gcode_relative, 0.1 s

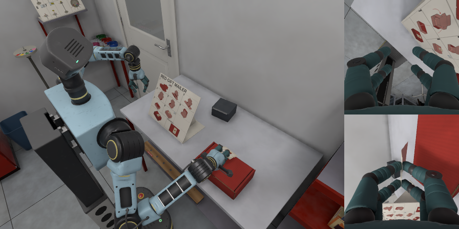R 430 -359 194, 84 15 -53, -53 -2 -85, 0, tips 19 -5 130, 19 7 131, -19 5 130, -19 -8 129. L 404 237 260, 0 0 -100, 72 -69 0, 35, tips 19 26 132, 19 -26 131, -19 -26 131, -19 26 131. Base. Camera -45 -664 991, 42 58 -70, 76 -65 -8

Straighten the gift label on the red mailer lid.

T1 G91 G1 X4.8 Y8.4 Z-0.3 A0.2 B-0.3 C1.1 S0.2
T2 G91 G1 X0.0 Y0.0 Z0.0 A0.0 B0.0 C0.0 S36.0
M100 (base) 1.0 -0.8 -0.9
